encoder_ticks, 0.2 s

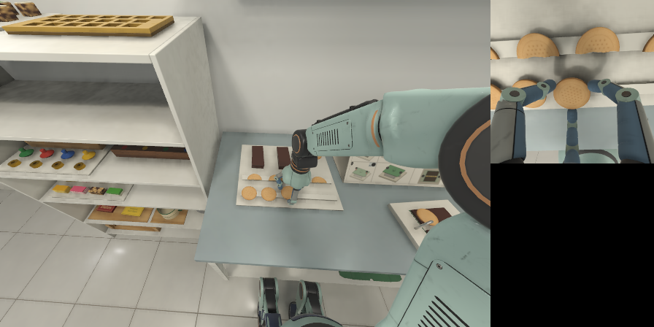R joints -10 10 116 -3 43 134, 388 73 856, 0 0 -100, -53 -85 0, 56, tips 0 -37 146, 31 18 146, -31 18 146. Torso joints 154. Base. Camera 60 216 1400, 64 5 -76, 8 -100 0
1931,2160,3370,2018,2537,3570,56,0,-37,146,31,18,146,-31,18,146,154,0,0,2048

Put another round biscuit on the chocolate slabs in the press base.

1931,2117,3345,2021,2604,3571,41,0,-34,146,27,15,145,-26,15,145,154,0,0,2048
